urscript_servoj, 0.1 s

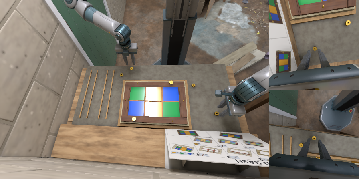R joints 3 64 -51 131 39 -78 60, 287 -346 98, 0 0 -100, 0 100 0, 36. L joints 72 28 -110 82 -103 60 -30, 614 178 97, 0 0 -100, -100 0 0, 35. Torso joints 924. Base. Camera 880 -162 881, -44 -15 -89, -8 99 -13
servoj([0.0590, 1.1208, -0.8816, 2.2930, 0.6760, -1.3652, 1.0499]) # right
rq_move(184) # right
servoj([1.2610, 0.4933, -1.9159, 1.4325, -1.8041, 1.0551, -0.5244]) # left
rq_move(186) # left
set_torso([0.924])
set_base([0.000, 0.000, 0.0000])

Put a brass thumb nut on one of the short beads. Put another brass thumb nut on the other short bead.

servoj([0.0539, 1.1086, -0.8874, 2.2648, 0.6643, -1.3483, 1.0385]) # right
servoj([1.2494, 0.4874, -1.9274, 1.4174, -1.8081, 1.0363, -0.5265]) # left
set_base([0.000, 0.000, 0.0002])
